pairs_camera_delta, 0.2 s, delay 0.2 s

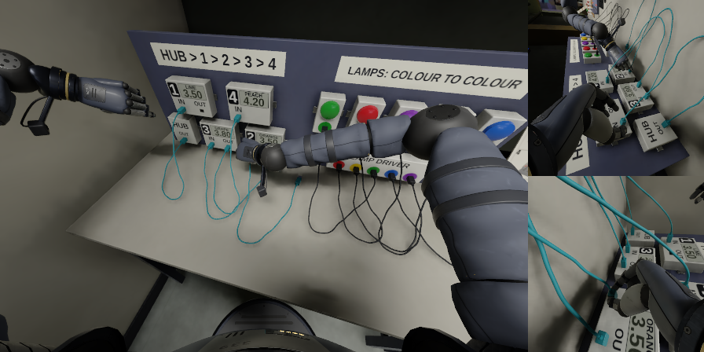R -45 -75 662, 16 -10 98, -97 -22 14, 4, tips 14 33 124, 16 59 125, 6 45 63, -10 43 56, -22 42 51. L -352 -183 516, 18 -9 98, -97 -19 16, 18, tips 15 -24 125, 15 -70 126, 7 -43 74, -10 -40 66, -21 -39 59. Base. Head 0 48. Camera 1321, 0 -67 -74

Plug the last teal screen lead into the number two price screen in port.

R: position x=+3 y=-4 z=+4 rotation rx=+0.1 ry=+0.1 rz=+0.1 grip=-4 thumb thumb_x=+2 thumb_y=+17 thumb_z=-6 index index_x=+3 index_y=-16 index_z=-6 middle middle_x=+0 middle_y=-1 middle_z=+1 ring ring_x=+0 ring_y=-1 ring_z=+0 little little_x=+0 little_y=+0 little_z=+0 | L: position x=+0 y=+0 z=+0 grip=-1 thumb thumb_x=+0 thumb_y=+0 thumb_z=+0 index index_x=+0 index_y=+0 index_z=+0 middle middle_x=+0 middle_y=+0 middle_z=+0 ring ring_x=+0 ring_y=+0 ring_z=+0 little little_x=+1 little_y=+0 little_z=+0 | base forward=+0 left=+0 turn_left=+0.0
